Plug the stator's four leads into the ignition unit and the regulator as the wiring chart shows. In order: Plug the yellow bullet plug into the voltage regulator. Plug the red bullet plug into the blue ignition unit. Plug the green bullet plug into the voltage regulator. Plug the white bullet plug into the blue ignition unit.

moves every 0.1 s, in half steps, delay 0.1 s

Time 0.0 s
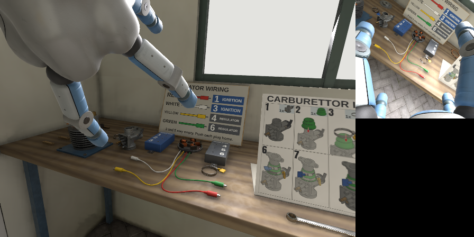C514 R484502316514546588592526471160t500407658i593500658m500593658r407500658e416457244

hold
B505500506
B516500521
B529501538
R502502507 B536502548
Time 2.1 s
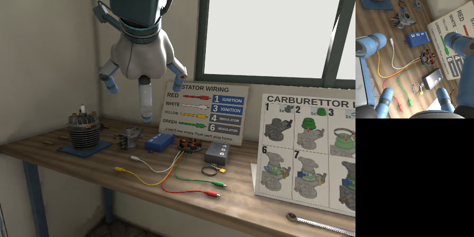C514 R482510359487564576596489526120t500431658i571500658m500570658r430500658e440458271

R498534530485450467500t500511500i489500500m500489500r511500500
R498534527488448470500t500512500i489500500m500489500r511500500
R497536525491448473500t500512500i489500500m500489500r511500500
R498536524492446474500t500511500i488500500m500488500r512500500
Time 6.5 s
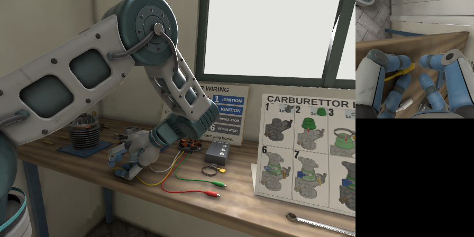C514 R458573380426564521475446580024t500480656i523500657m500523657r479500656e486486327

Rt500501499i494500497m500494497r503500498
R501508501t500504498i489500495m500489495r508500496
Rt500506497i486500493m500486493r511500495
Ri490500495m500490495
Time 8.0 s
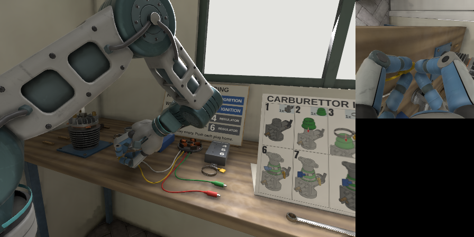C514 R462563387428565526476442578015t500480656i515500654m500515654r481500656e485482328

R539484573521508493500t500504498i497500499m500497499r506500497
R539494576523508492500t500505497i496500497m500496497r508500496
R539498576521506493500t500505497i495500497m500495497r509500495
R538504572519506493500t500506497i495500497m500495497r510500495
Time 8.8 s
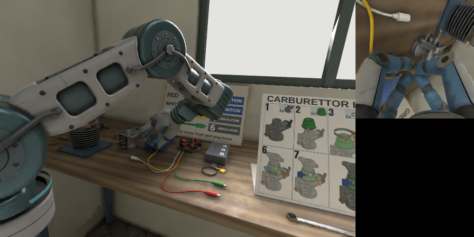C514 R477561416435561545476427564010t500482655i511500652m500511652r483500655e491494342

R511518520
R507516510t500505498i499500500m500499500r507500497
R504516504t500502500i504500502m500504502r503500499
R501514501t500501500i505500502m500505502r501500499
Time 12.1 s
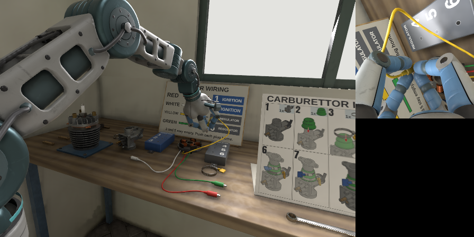C514 R535552424544579542410542514011t500480656i511500653m500510653r483500655e470485337

R535520502t500507497i497500499m500497499r508500497
R517510503t500506497i499500499m500499499r507500497
R506504500501500499500t500503499i503500501m500503501r503500499
Ri503500501m500503501
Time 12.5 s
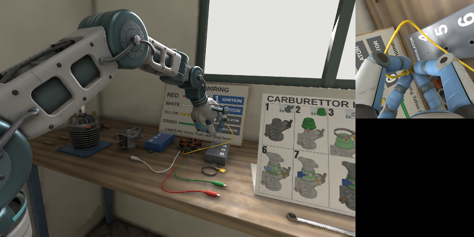C514 R540555425545579542411544514012t500480656i511500653m500511653r482500656e472487339

hold
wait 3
R501500499
hold
hold
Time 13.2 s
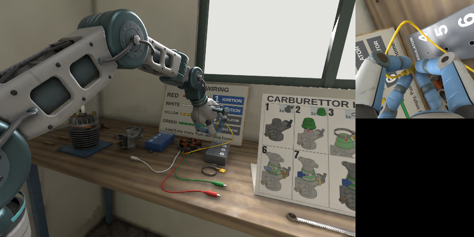C514 R540555424545579542411544514015t500480657i514500654m500513654r482500656e472487339

hold
R504512493497500497500
R509522486492500494500
R507526487
R503522494497500497500
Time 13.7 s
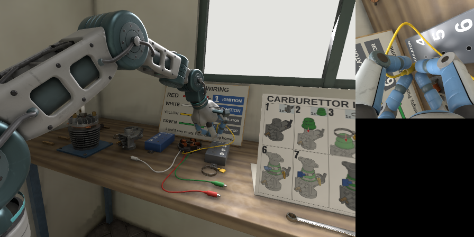C514 R541558423547579539412546512015t500480657i514500654m500513654r482500656e472488339

R502516496
R501510499
R500506500
hold
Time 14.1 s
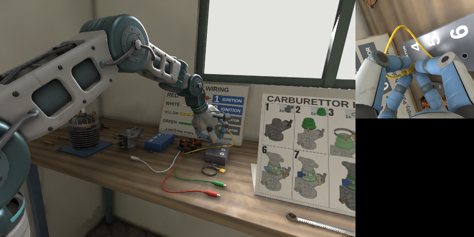C514 R542561422548579539413547512015t500480657i514500654m500513654r482500656e472489340

hold
hold
R500502500
R500506500
R500506500
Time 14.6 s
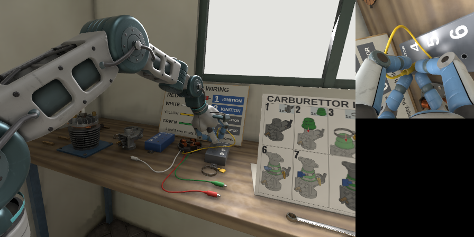C514 R542562422548579539413547512015t500480657i514500654m500513654r482500656e472489340

R500506500
R500504500
R500506500
R500506500
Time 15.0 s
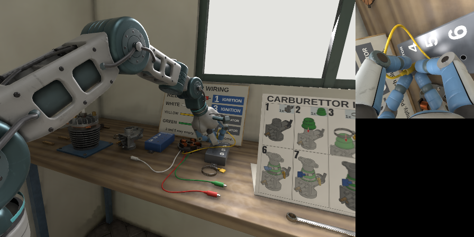C514 R542563422548579539413547512015t500480657i514500654m500513654r482500656e472490340

R500506500r505501498
hold
R501504499i499500500m500499500r506501497
Rt500505498i498500499m500498499r508501496
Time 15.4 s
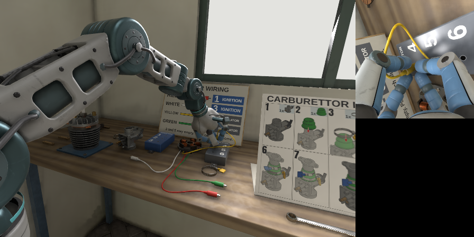C514 R542564422548579539413547512015t500480657i514500654m500513654r482500656e472490340

R501504499i496500499m500496499r509501496
R501504499497500503500t500508497i493500497m500493497r513501494
R501502499490500510500t500514494i486500492m500486492r521501489
R503502500486502517500t500517491i481500488m500481488r526501484
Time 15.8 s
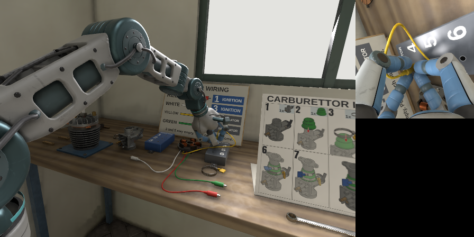C514 R542564422547580538412546512011t500481657i511500653m500510653r483500655e473490340

R503502500481500521500i482500488m500482488r526501484
R501502499480500522500r525501484
R501504499480500522500t500518490i482500488r525500485
R499504499480500519500
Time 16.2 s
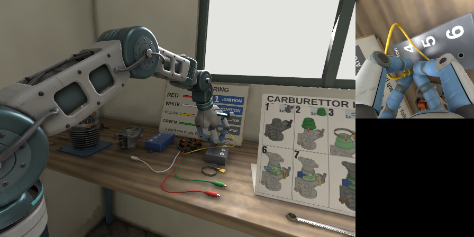C514 R542563422535590527406534507008t500482656i509500653m500509653r483500655e476491346

R497510497
R497514497496500504500
R499518496500500500500
R499522496501500499500
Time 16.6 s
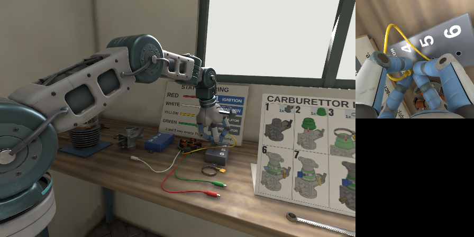C514 R542564422530593522405529505008t500482656i509500653m500509653r483500655e478494352

R496522496
R497516497
hold
hold
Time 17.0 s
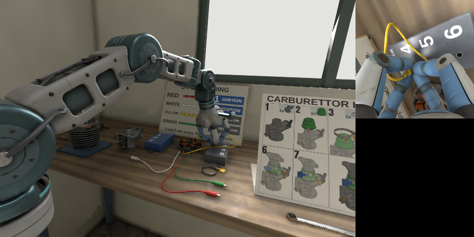C514 R542565422531592524405531505008t500482656i509500653m500509653r483500655e478494351

R497504497
R497496497
R497494497
hold
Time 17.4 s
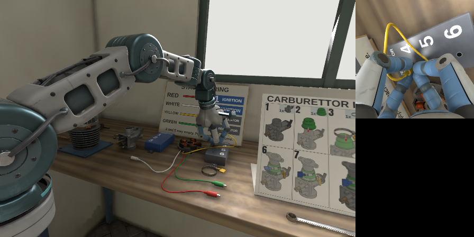C514 R542565422530593523405530505008t500482656i509500653m500509653r483500655e478494351

hold
R499498499t500516492i485500491m500485491r523500487
Rt500506496i497500497m500497497r510500494
Rt500496500i512500503m500512503r496500500
R499494499t500493501i516500505m500517505r491500502
R500486497t500489501i518500504m500518504r487500502
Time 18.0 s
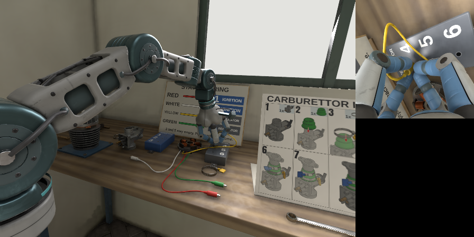C514 R542565422530593522405530505016t500479656i515500654m500514654r481500656e478493351

R500478500t500490501i512500503r488500502
R500470500t500488501i514500501m500514501r487500501
R499460499503500497500t500492500
R496448496514500489500r495500500e485476459
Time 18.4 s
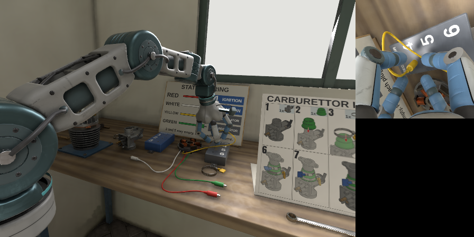C514 R542559422530593523405530505048t500466658i532500658m500532657r466500658e477491350

R492444491523498481500t500499500e475464433
R489452488524498482500
R489464491520498486500
R493482496
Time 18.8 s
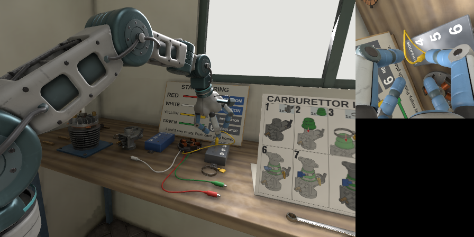C514 R540548420541584536409540510055t500463658i537500658m500537658r463500658e472484337

hold
R500500503500500500500
hold
R500498497
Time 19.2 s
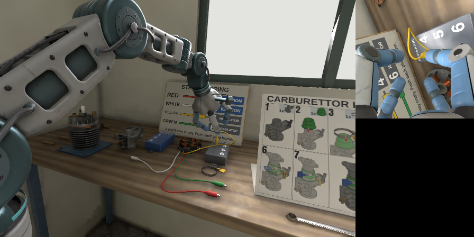C514 R540547420542582539410541510055t500463658i537500658m500537658r463500658e472483336

R496498484503510503500
R489494469505522509500
R484490454508536514500
R483490447511548517500
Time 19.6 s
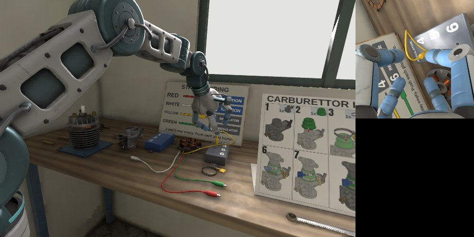C514 R538546415543583537410537522055t500463658i537500658m500537658r463500658e469480333

R484492446514554517500
R484492449514558517500
R484494452514560517500
R483498456515560516500e486498491
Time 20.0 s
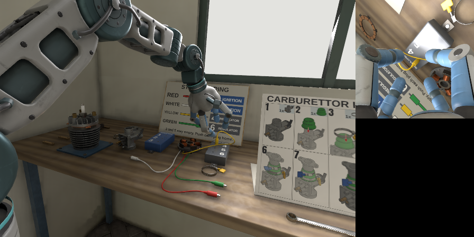C514 R535544404545585527423522560055t500463658i537500658m500537658r463500658e465476328

R485500456515562513500
R488500456517562512500
R487502460515560510500
R487502460515562507500
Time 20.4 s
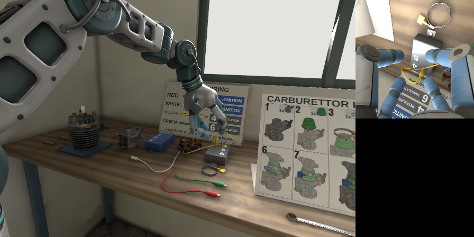C514 R532544394547587517456506590055t500463658i537500658m500537658r463500658e462475325

R488504459517562506500
R488506459517562506500
R490510457517562503500
R488512459517562500500
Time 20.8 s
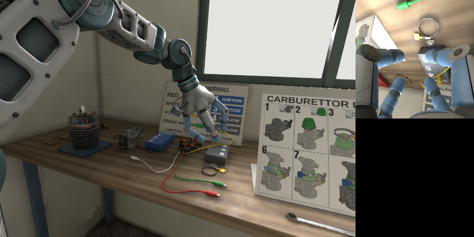C514 R530545386548587508495494600055t500463658i537500658m500537658r463500658e460474325

R488514459517560498500e490510498
R490516457518560496500
R488518456518562496500
R488520453519562493500
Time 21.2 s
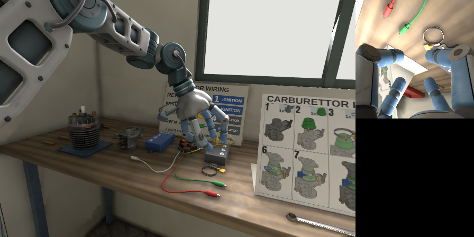C514 R527548375551586496544479587055t500463658i537500658m500537658r463500658e458475323

R487526452517558492500
R487530449517556492500e489512488
R487532449514546492500e486516483
R487532452510532493500
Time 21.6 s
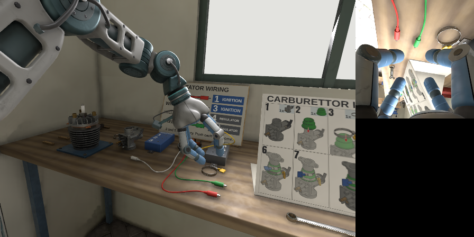C514 R525553366551585487571467562055t500463658i537500658m500537658r463500658e456477322

R488528462504516496500
R492522472501506499500
R495512483
hold
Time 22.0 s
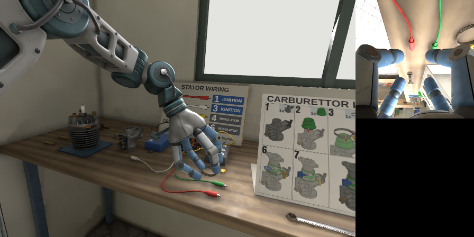C514 R523559357552583482579461548055t500463658i537500658m500537658r463500658e453478317

hold
hold
R504510499497500491500t500505500i494500500m500494500r506500500
R509522497493500481500i489500500m500489500
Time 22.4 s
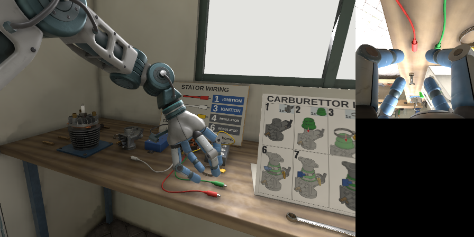C514 R523560356554582482578460548053t500464658i536500658m500536658r464500658e453478318

R511530497489500474500t500506500i495500500m500495500r506500500
R513530496489500469500t500506500i494500500m500494500r506500500
R511532497491500473500t500503500i499500500m500499500r502500500
R511532497493498479500t500503499i493500498m500493498r506500498
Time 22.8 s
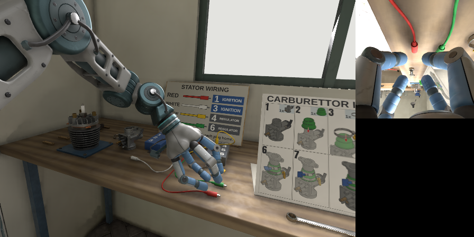C514 R526566356569569477569449551038t500472658i528500658m500528658r471500658e452485325

R510530496t500501500i499500500m500499500r501500500
R507524496499500496500t500504499i494500498m500494498r506500498
R504520496t500504501i498500501m500498501r503500501
R500520500t500502499i496500499m500496499r504500499
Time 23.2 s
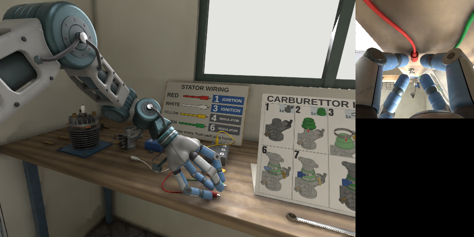C514 R528571355572565476566446552031t500474657i525500657m500525657r475500657e452488328

R496518501t500503500i498500501m500498501r502500501
R494516503t500501500i498500499m500498499r502500499
R496514504t500503499i495500498m500493497r508500497
Rt500505498i490500495m500488494r513500494
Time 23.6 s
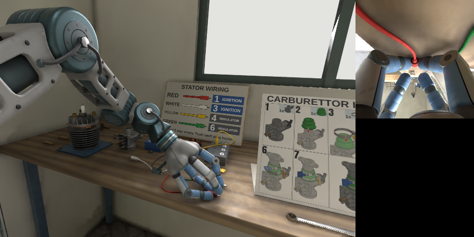C514 R527573355573564476566445552022t500481655i519500656m500522657r478500657e452490329

Rt500505498i490500495m500488494r512500494
Ri491500496m500492496
R499510501m500497499r503500499
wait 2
R499498501
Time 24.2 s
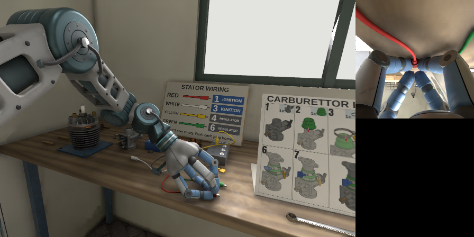C514 R527573355573564476566446552010t500482655i518500655m500512652r488500652e452490329

R500486506
R503466511501500499500
R505450523506502497500t500501499i496500498m500503501r497500501e497488497
R512448538510502496500t500499501i499500500m500506503r493500503
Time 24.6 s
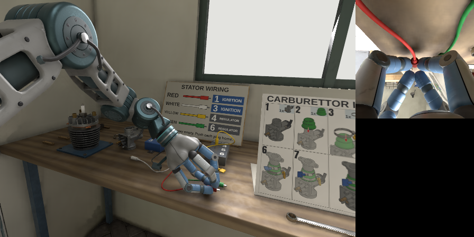C514 R528567358573564477565445551012t500481655i518500655m500512652r488500652e452487328

R519454557514502495500
R523466570520504492500t500501500m500503502r497500502
R522480578521504491500t500503499i497500499
R524492580521504491500i496500499m500499500r502500500
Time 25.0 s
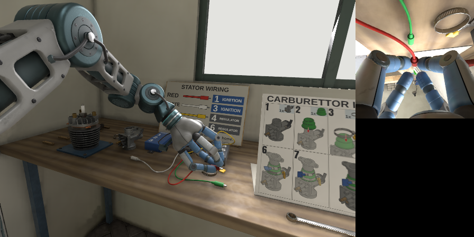C514 R531560369575564482564437543018t500480656i519500656m500517655r483500655e453487331

R524498583520504492500t500504499i494500498m500497499r503500499
R522504578519502493500t500503499i496500498m500498499r501500499
R521506571514500495500t500504499i494500498m500497499r503500499e510536540
R517510558t500505498i493500497m500496498r504500498
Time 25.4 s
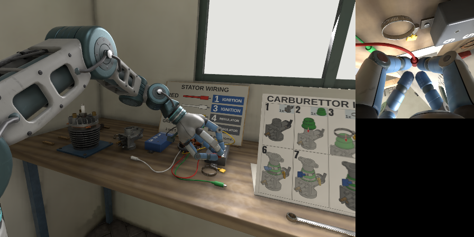C514 R537560388578562489562428531015t500481656i518500656m500515654r485500654e457495344

R515516547503500497500t500506497i491500496m500495498r505500498
R509518536t500506498i493500497m500497499r503500499
R504518521t500503499i497500499m500502501r498500501
R503516509
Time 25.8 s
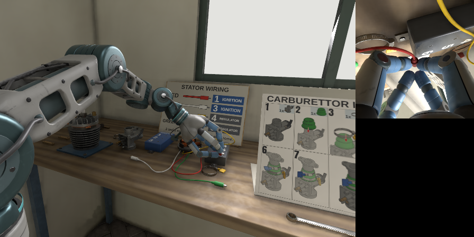C514 R539564396578561490561427530012t500481657i518500656m500512653r488500653e458500351

R501516504500498500500i496500499
R500514503i495500498m500500501r500500501
R501518501i496500498m500499500r501500500
Rt500501500i498500499m500499500r501500500
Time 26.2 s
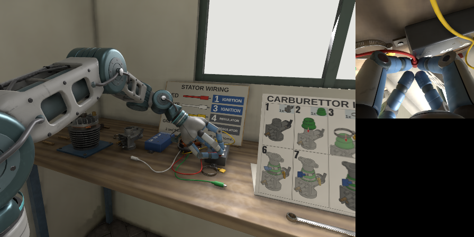C514 R539565397579561491560426530012t500483656i518500656m500513654r486500654e458501352

R501516501t500498501i501500500m500501500r499500500
hold
Rt500500502i503500501m500503503r497500503
Rt500499500i497500499m500500501r500500501
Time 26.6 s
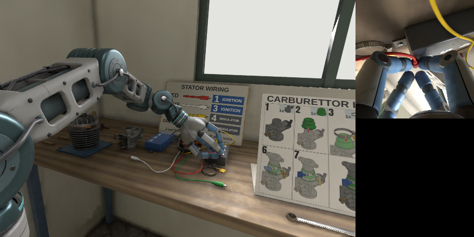C514 R539565397579561491561426530015t500481657i519500656m500515655r485500655e459501352

Rt500505498i492500497m500494498r506500498
Rt500510495i487500495m500488494r512500494
hold
Rt500509496
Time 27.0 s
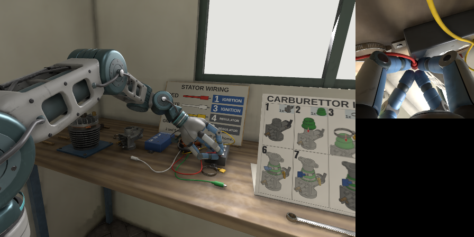C514 R539565397579561491560426530010t500481657i518500655m500510654r490500654e459501352

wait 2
R499494499500500503500
R493474501507504504500
R476448515527510510500
R456434529546516519500
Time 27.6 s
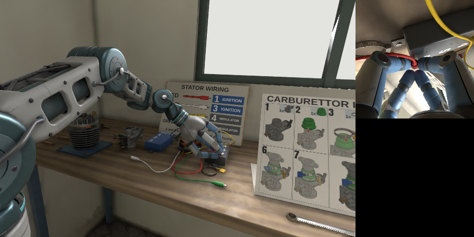C514 R539563397578562492562427528010t500481657i518500656m500510654r490500654e458499351

R443440538560522528500e485464450
R435454542567528535500e488480447
R434468544567532541500e493490446
R434478544567534544500
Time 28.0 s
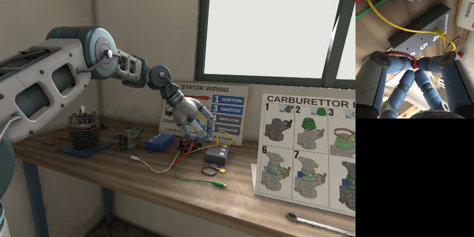C514 R525551407562577512578440482010t500481657i518500656m500510654r490500654e455492338

R435486545564534547500
R434488544563534551500
R431492547558534555500
R428496547555534558500
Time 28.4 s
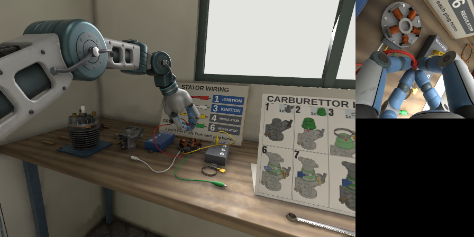C514 R512548416543584533582479447010t500481657i518500656m500510654r490500654e455493330

R424502551550534558500
R421506554544530555500
R424512551532520542500e499518499
R435516543516510526500
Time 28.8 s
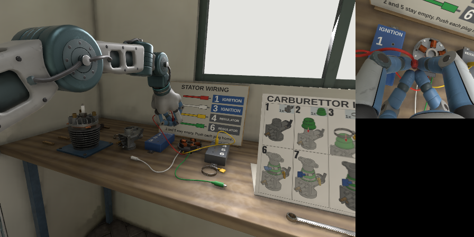C514 R496548427521581555564531429010t500481657i518500656m500510654r490500654e455497324

R451514533508502511500
R468512522
R484508510501500501500
hold
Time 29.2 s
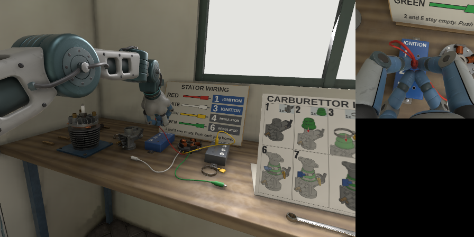C514 R485550434514578560556544430010t500481657i518500656m500510654r490500654e453499326

hold
hold
hold
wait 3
R504508510494514503500
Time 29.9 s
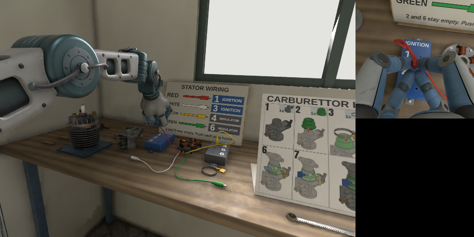C514 R484551435514578560556544430010t500481657i518500656m500510654r490500654e453499327

R510516519487528504500
R509522527484540504500
R509522524484546504500
R507526521487540501500
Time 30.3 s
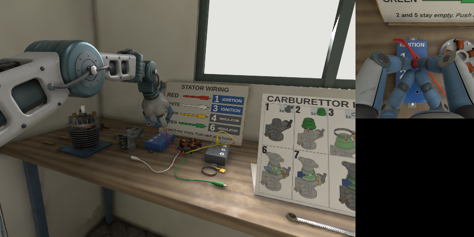C514 R486554438523584549538539416010t500481657i518500656m500510654r490500654e452501339

R507528521492528500500
R507524516496516498500
R505520509
R504516502
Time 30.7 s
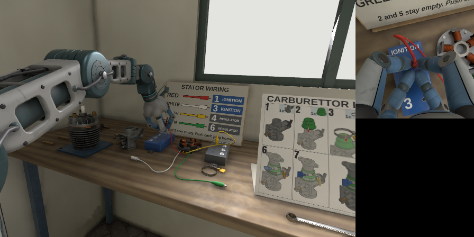C514 R488560442531586540522535409010t500481657i518500656m500510654r490500654e451503347

R501510501
hold
R499502501
hold
